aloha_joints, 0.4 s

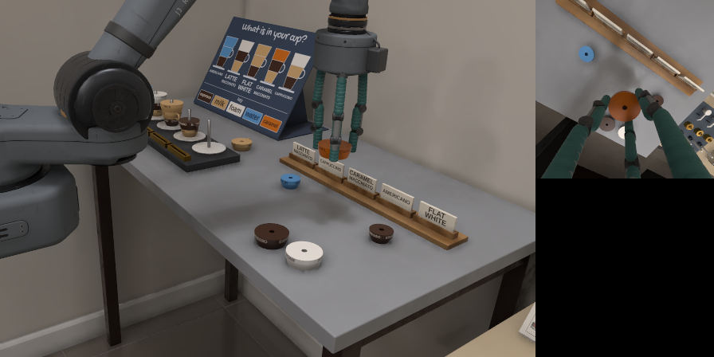R joints 29 -26 29 85 -22 77 78, 596 -100 141, 1 0 -100, 97 -24 1, 56. Torso joints 738. Base. Camera -19 -727 444, 55 74 -39, 81 -58 5
[0.508, -0.447, 0.506, 1.488, -0.375, 1.342, 1.369, 0.44, 0.738, 0.000, 0.000, 0.000]

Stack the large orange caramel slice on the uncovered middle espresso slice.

[0.368, -0.517, 0.455, 1.576, -0.357, 1.300, 1.591, 0.37, 0.738, 0.000, 0.000, 0.000]
